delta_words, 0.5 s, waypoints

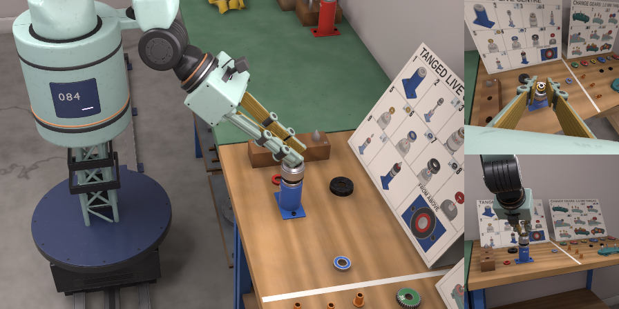R 124 786 973, 75 64 -18, -23 0 -97, 24. Camera 940, 0 63 77, 100 0 0

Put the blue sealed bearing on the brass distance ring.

R right 0 open 13
